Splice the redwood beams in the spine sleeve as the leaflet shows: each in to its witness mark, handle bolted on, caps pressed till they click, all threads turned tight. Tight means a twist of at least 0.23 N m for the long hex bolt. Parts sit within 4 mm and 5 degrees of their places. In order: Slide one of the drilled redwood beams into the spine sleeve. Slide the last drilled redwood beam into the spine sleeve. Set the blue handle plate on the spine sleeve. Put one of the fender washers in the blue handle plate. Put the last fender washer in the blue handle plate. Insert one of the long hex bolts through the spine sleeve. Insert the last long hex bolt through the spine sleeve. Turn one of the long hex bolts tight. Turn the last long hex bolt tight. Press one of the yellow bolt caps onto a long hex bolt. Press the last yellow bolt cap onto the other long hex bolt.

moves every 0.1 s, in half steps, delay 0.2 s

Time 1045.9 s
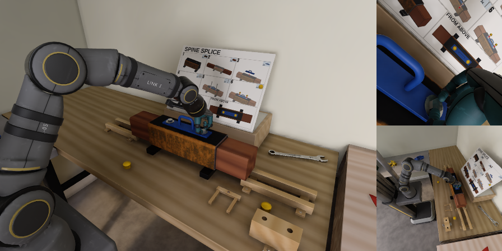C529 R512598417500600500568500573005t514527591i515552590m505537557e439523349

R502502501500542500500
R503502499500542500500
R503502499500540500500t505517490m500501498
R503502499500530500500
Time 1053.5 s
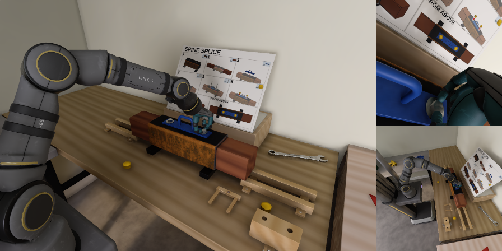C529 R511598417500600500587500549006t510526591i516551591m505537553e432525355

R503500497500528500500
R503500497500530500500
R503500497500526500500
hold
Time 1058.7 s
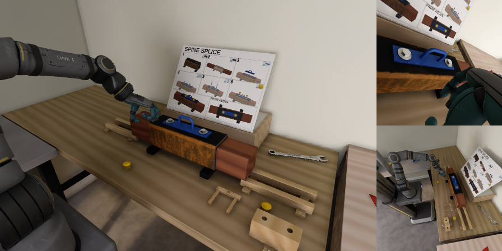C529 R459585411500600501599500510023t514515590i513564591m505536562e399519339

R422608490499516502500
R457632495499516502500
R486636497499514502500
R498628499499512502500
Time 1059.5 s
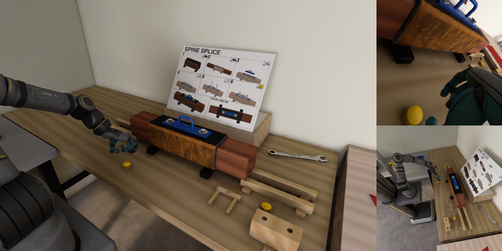C529 R440617409500600500600500495023t514515590i513564591m505536562e383532345

hold
hold
hold
R504520501
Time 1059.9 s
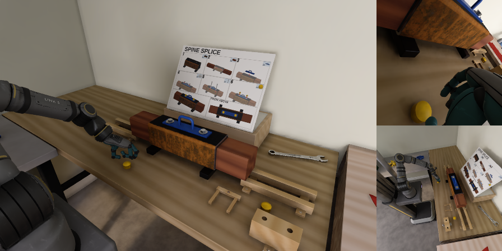C529 R440622409500600500600500493023t514515590i513564591m505536562e381535348

R503538503
R503548503
R503544503
R502530501
hold
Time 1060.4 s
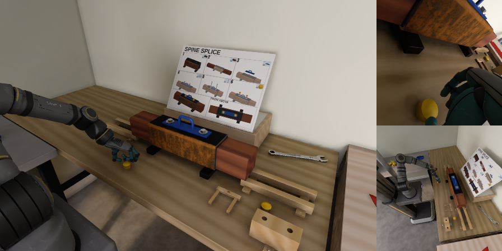C529 R440626409501600500600499493023t514515590i513564591m505536562e381537351

hold
hold
hold
Rt501504500i501495500
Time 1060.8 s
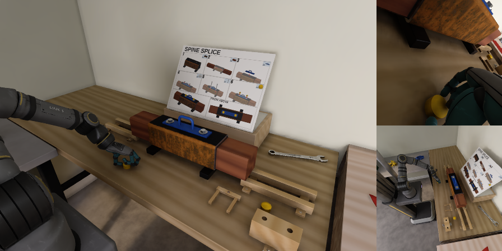C529 R440630409500600500600500493023t514515590i513564591m505536562e381539353

hold
Rt500504500
Ri500495500
Rt500502500i500495500
Rt500500501i500499500
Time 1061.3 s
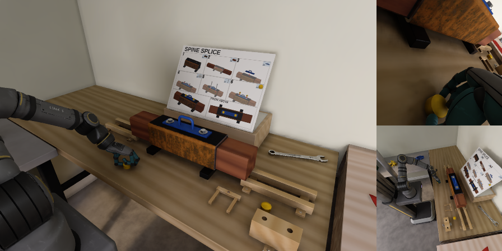C529 R440630409500600500600500493017t514518590i514559591m505536562e381539353

Rt500502499i500498498m500500499
Rt500506498i501495497m500500497
Rt501508497i502492496
Ri501492497m500500497
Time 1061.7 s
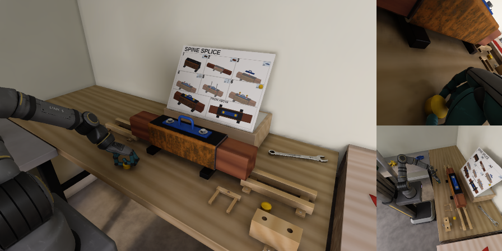C529 R440630409500600500600500493015t514519591i514557591m505536562e381539353

Rt501509497i502490497m500500497
Ri501490497
Rm500500497
hold
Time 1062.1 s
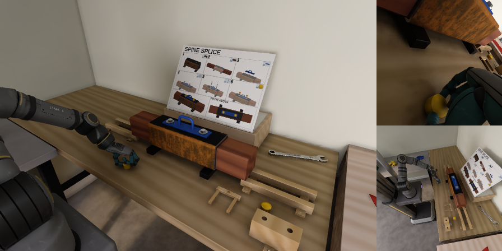C529 R440630409500600500600500493014t514521590i515557591m505537558e381539353

hold
R503488499t500508497m500500498
R503474499
R503460499499496502500
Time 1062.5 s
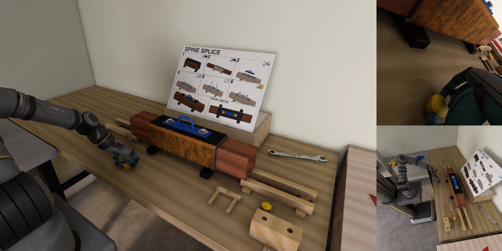C529 R440630409500600500600500493014t514521590i514557592m505537555e381539353

R504446501500492500500m500501498
R504422501500484500500
R509398505500476500500
R531384520500466500500
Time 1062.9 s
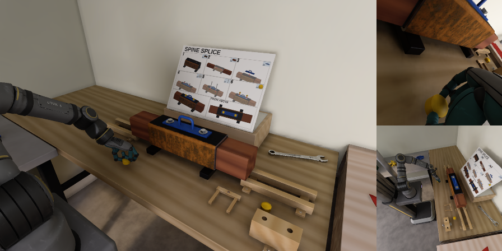C529 R440624409500600500600500496014t514521590i514557592m505537553e382536350

R560386539499458502500
R592404562500456500500
R616426579500458500500
R629442589500458500500
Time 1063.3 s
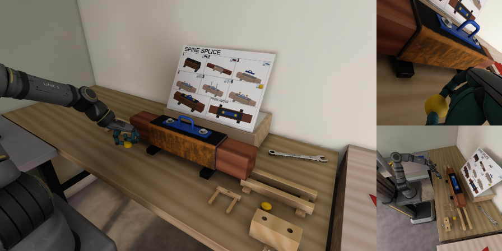C529 R445606413500600500599500514014t514521590i514557592m505538553e388527343

R634448593502460501500
R629454589502460501500
R617460580502464501500
R592480562503472499500
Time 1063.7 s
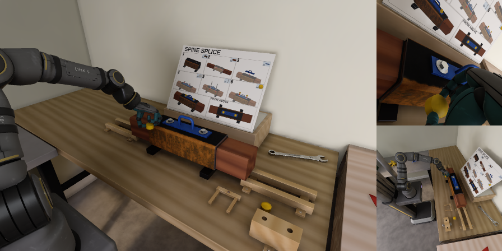C529 R465596427499600499593501537014t514521590i514557592m505538553e402524350

R564500545503480499500
R537510527
hold
hold
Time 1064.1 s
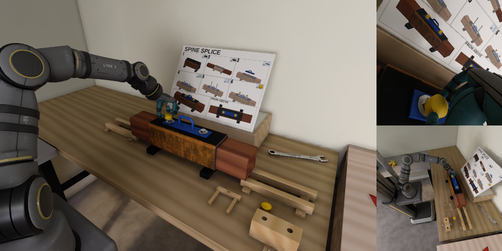C529 R479593437500600500586500551014t514521590i514557592m505538553e415526358

hold
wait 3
R499506497
R498512499
R498516499
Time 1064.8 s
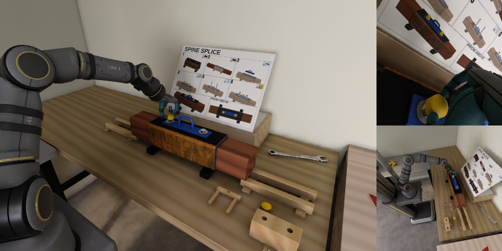C529 R481594438500600500586500552014t514521590i514557592m505538553e417527359

R498514499
hold
hold
hold
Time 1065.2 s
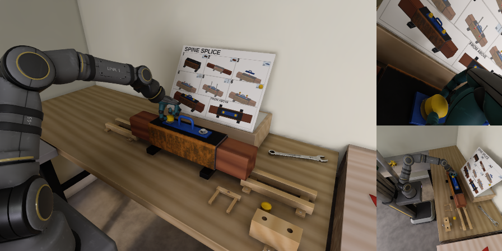C529 R480596438500600500586500552014t514521590i514557592m505538553e416528360

hold
Rt500504499i501495498
R503498499t500499500i500499500
R502496501i500501500
R503492499t500498500i500502500
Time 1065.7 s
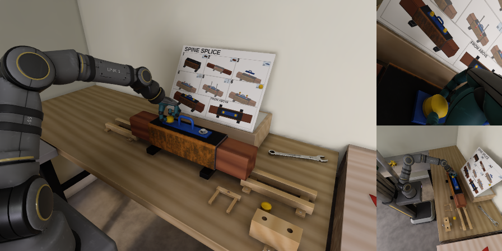C529 R480596438500600500586500552014t514521591i514557592m505538553e416528360

R503486499t500498500i500502500
R503478499t500497500i500502500
R503476499
R503476499t500499500i500502500m500499503
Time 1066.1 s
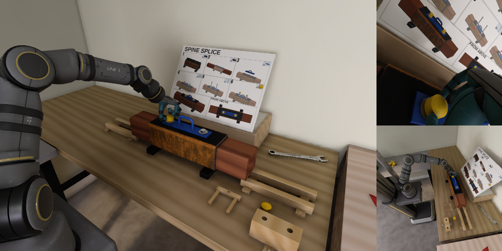C529 R480595438500600500586500552018t514518591i514560592m505538553e416528359

Rm500499506
R503490499t500501500m500498506
Rm500500505
Rm500500504
